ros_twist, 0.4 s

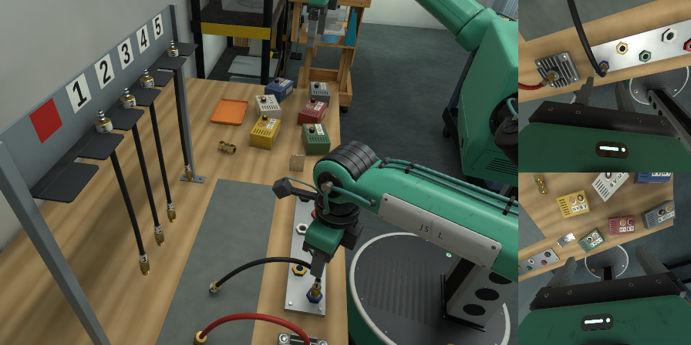R 572 -74 1115, 0 0 -100, 0 -100 0, 110. L 388 524 930, 0 0 -100, -22 -98 0, 40. Camera 379 922 1450, 25 -72 -64, -93 -35 4

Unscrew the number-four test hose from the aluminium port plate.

right_twist: {linear: {x: 0.000, y: 0.000, z: 0.000}, angular: {x: 0.00, y: 0.00, z: 0.00}}
right_gripper: {position: 0.110}
left_twist: {linear: {x: 0.001, y: 0.002, z: -0.024}, angular: {x: 0.00, y: 0.00, z: -0.09}}
left_gripper: {position: 0.040}
